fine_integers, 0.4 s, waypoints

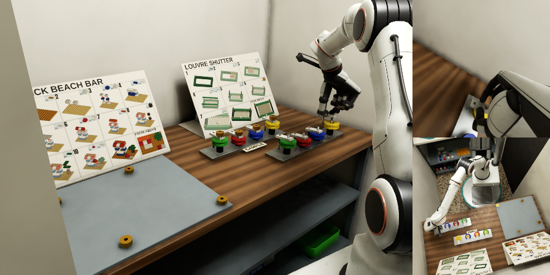R 646 -451 902, 2 10 -99, 9 -99 -10, 6, tips 25 47 154, 26 84 157, 9 64 89, -14 61 79, -31 59 72. Base. Camera -155 471 1330, 81 -41 -41, -45 -89 -1
64610,-45115,90176,-30398,-1340,-444,605,2471,4696,15394,2573,8416,15718,926,6445,8850,-1412,6059,7926,-3115,5947,7185,0,0,0

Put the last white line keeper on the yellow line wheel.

64611,-45136,89212,-30397,-1338,-449,0,2542,5330,15096,2649,7831,15398,927,6387,8879,-1431,6059,7944,-3055,5945,7188,-9,-15,-1
